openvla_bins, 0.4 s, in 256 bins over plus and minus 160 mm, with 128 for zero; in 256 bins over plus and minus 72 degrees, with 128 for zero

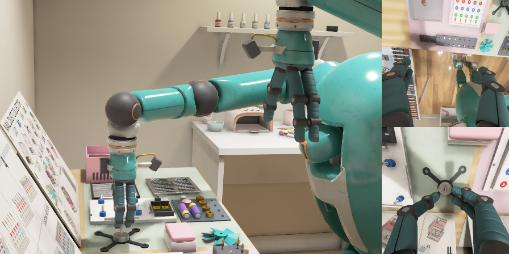R -149 193 1123, -5 97 22, 32 22 -92, 22, tips 0 -20 146, 12 19 146, -12 19 146. L 154 -8 851, -4 98 21, -25 -22 94, 126, tips 0 75 145, 12 -74 147, -12 -74 147. Base. Camera 481, 4 -98 -21

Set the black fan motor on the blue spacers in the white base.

129 134 131 128 129 128 84 128 124 128 128 131 128 128 132 128 128 128 128 128 128 128 255 128 128 128 128 128 128 128 128 128 128 128 128
